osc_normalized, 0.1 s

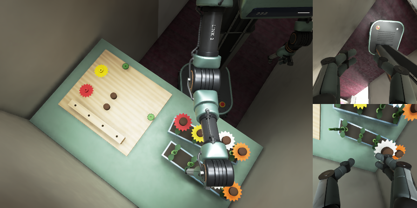R 636 -264 311, 7 2 -100, 21 98 3, 48, tips 0 -33 146, 12 32 147, -12 33 147. L 55 254 12, 0 3 -100, 1 -100 -3, 39, tips 0 29 145, 12 -28 147, -12 -28 147. Base. Camera 592 -433 1168, -25 1 -97, 3 100 1

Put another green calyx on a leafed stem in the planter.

[-0.050, -0.132, -0.023, 0.000, 0.000, 0.000, 0.23, 0.000, 0.000, 0.000, 0.000, 0.000, 0.000, 0.000, 0.000, 0.000, 0.000, 0.000, 0.000, 0.000, 0.000, 0.000, 0.37, 0.000, 0.000, 0.000, 0.000, 0.000, 0.000, 0.000, 0.000, 0.000, 0.000, 0.000, 0.000]
